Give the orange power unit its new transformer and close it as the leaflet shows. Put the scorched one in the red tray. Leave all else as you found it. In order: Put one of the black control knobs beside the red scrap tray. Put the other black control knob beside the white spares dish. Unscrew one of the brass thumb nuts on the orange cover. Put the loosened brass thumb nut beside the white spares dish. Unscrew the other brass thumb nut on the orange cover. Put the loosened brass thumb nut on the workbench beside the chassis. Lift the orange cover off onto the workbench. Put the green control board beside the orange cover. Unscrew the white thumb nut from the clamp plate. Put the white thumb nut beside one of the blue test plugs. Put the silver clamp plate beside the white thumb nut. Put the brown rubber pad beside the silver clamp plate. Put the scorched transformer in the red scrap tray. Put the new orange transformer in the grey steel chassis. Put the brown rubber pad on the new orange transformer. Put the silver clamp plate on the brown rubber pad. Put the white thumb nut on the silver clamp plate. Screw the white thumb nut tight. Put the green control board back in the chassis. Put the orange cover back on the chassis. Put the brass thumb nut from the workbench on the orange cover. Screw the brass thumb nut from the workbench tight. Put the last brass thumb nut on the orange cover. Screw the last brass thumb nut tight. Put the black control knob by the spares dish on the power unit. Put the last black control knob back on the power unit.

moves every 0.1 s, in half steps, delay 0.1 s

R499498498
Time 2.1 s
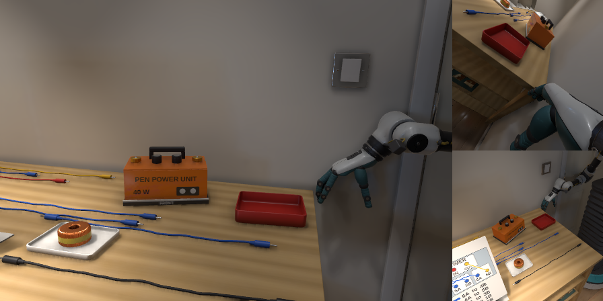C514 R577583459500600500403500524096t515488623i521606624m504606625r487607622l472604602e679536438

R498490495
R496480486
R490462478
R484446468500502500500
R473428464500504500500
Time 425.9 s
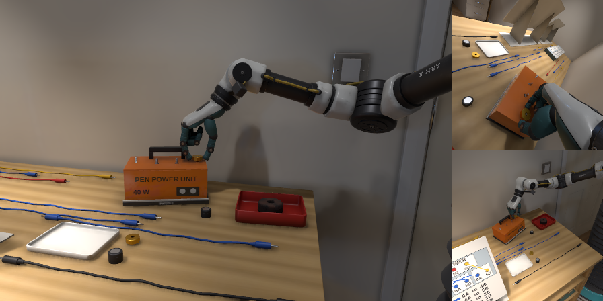C514 R482555459500600500401500488015t515526624i515568625m506543572r490540564l478539558e582520441

R502496500r500500501
Rt500503500i500497500m500500501r500500501
R502496498500504500500i500496500
R502496498500506500500t500505499i500495499m500501500r500500499l501500500
R502496500500506500500t500509498i501491498m500500497r500500497l501500497
R502496500500508500500t501513496i502487496
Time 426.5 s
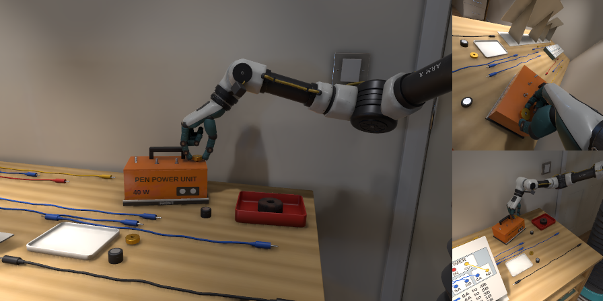C514 R482555459500600500401500490012t515528624i515567625m506543574r490540565l478539559e582520441

R502496500500534500500m500500497r500500497
R502496498500564500500t501513496i502487496m500500497r500500497l501501498
R502496498502590500500t501513497m500500497l501501498
R502496498502600500500m500500497r500500497l500501498
R502496498500606500500m500500497l500500498
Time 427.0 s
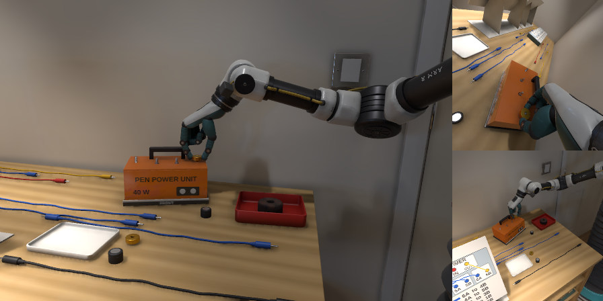C514 R482555460500600500404500526009t515530623i516565625m507543569r490540561l479540555e583524439

R502496500500606500500m500500497r500501497l500500498
R502496500502606500500
R502496498502606498500m500501498l500501498
R502496498502608498500
R502496498502608498500t502514496i501488497m500501498r500501499
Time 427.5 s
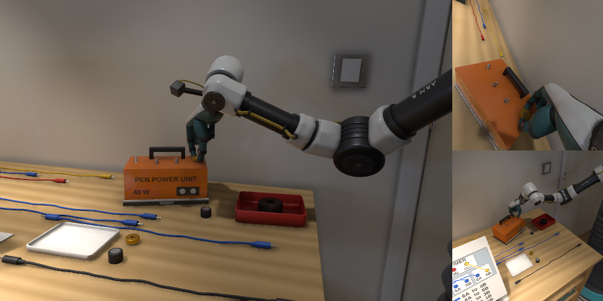C514 R482555460499600499459500591010t515529624i516565625m507544565r490541557l479541552e564539418

R502496498502606498500
R502496498502604498500
R502496498502590498500t503514496r499501499l500501500
R502494498502576500500
R502494498502568500500
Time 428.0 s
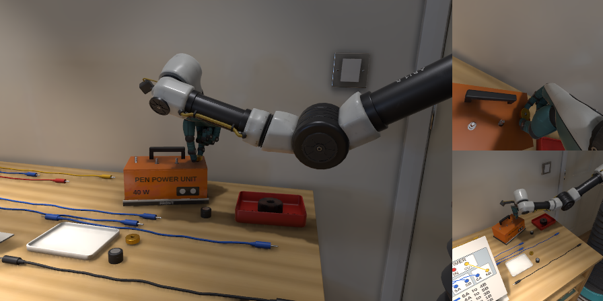C514 R482555460500600500543500590010t515530624i516565625m507545563r490542556l478541551e541528403

R502496498500550500500
R504496497500526500500
hold
hold
Rt503513496r500501500
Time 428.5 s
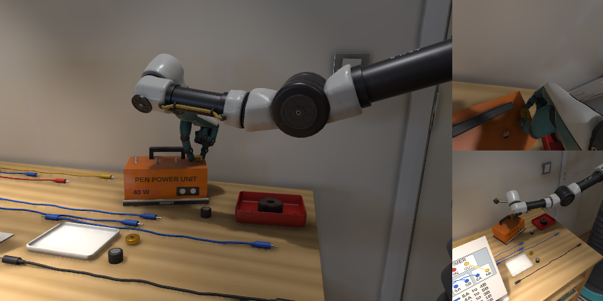C514 R482555460500600500572500570010t515530624i516565625m507545563r489542556l478542551e533516401

R502496498500496500500t501506499i500494499
R502496498500490500500t500499500i500501500r500499500
R504496497500470500500t500498500i500502500r500499500
R506496497500448500500
R506496497500430500500
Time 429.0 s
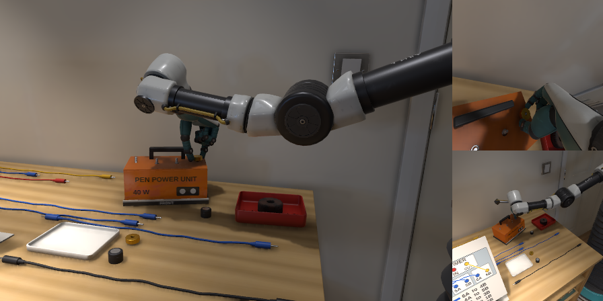C514 R481555460501600500562500579013t515528624i516568625m507545563r490542556l478542551e535519401

R506496497500414502500
R506496497500402502500i500499500
R504496497500398500500
R502494500500394500500
R502496500500394500500
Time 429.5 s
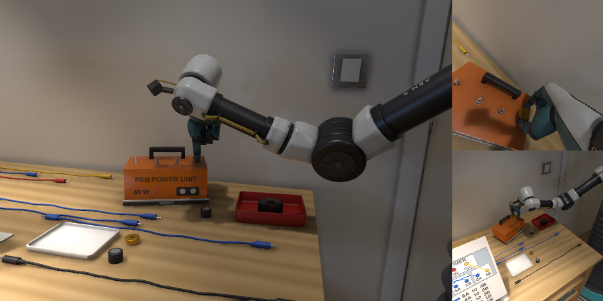C514 R482555459500600500490500600014t515527624i516567625m507545563r490542556l478542551e553537409

R502496498500394500500
R502496498498392500500
R502494498498392500500
R502494498496392503500
R502494498496396503500
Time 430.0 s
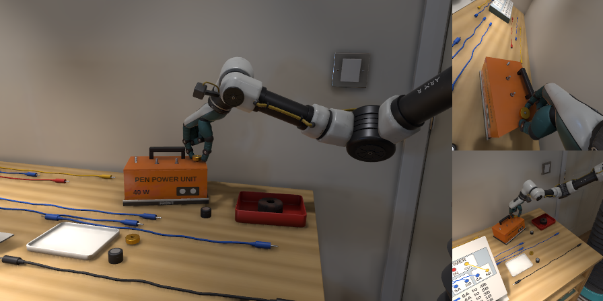C514 R482555460502600501416501554014t515527624i516568625m507545563r490542556l478542551e576533430

R502494500496406503500
R500494500498414502500i501497499
R498492500498440502500
Ri501497499
hold
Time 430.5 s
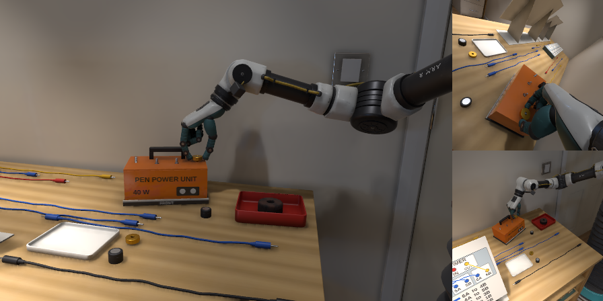C514 R482555459500600501401500489013t515527624i516567625m507545563r490542556l478542551e582521440

R504496499i500498500
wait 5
R504496499
hold
hold
R504498499500502500500t500502501i499500500m500499508r500498507l501497507
